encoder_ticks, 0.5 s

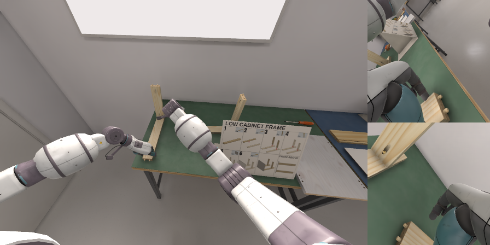R joints 46 1 -42 79 -12 -89 32, 764 25 875, -2 -34 -94, 100 -2 -1, 49, tips 21 11 153, 21 105 155, 9 54 93. L joints 37 60 -52 107 -93 49 108, 533 236 828, 26 -2 -96, 7 100 0, 34, tips 22 -21 153, 22 -95 155, 8 -56 79. Torso joints 557. Base. Head 2 46. Camera 125 3 1538, 70 3 -72, 4 -100 0
2576,2064,1572,2950,1914,1039,2408,49,21,11,153,21,105,155,9,54,93,2469,2728,1455,3270,984,2608,3279,34,22,-21,153,22,-95,155,8,-56,79,557,0,0,2048,2072,2571

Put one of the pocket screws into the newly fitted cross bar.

2576,2064,1572,2950,1914,1039,2407,49,21,10,153,22,105,154,9,54,93,2470,2727,1455,3268,986,2610,3277,52,21,-10,153,22,-107,155,8,-54,87,556,0,0,2048,2072,2571
